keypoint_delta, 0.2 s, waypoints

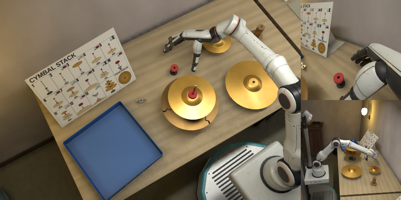R 143 1262 687, -39 79 -48, -78 0 63, 136, tips 21 -16 175, 30 148 177, 6 149 178, -18 147 173, -39 142 148. Camera 1335, 0 94 35, 100 0 0

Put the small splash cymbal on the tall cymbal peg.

R500500500t500500501i500500501m500500500r500503499l500505497
